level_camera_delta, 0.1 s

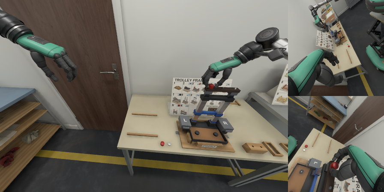R 332 252 403, 0 100 -1, -96 0 29, 22, tips 15 29 124, 24 67 125, 6 66 125, -10 40 66, -21 39 60. L -300 164 319, 0 100 0, -100 0 -8, 38, tips 15 -20 125, 24 -73 125, 7 -74 126, -10 -40 66, -21 -39 60. Base. Head 5 35. Camera 1375, 0 62 79, 100 1 0

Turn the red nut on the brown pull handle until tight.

R499500500500516500496t500505499i499497500m500498500r500500499l500500500 L500500500500500500500t500501500r500500499l500500500 B500500500
